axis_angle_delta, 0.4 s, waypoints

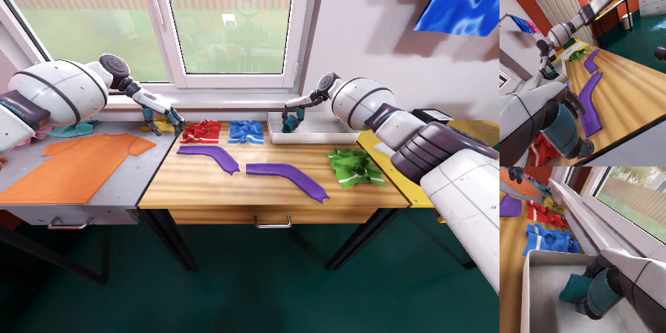R 1052 -207 805, 7 9 -99, 65 75 11, 20, tips 21 34 153, 29 74 154, 6 74 154. L 881 345 861, 0 -3 -100, -1 100 -3, 60, tips 21 -18 154, 30 -98 155, 5 -98 155. Base. Head 0 42. Camera 266 0 1220, 74 0 -67, 0 -100 0

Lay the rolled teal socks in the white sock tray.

right position: -0.7 -0.8 -0.8; rotation: -0.77 0.63 -0.01 9.8; gripper: 1.9; thumb: 0.0 0.1 0.0; index: 0.0 0.0 -0.1; middle: 0.0 0.0 0.0
left gripper: 6.0; thumb: 0.0 0.0 0.0; index: 0.0 0.0 0.0; middle: 0.0 0.0 0.0
base: 0.0 0.0 0.0
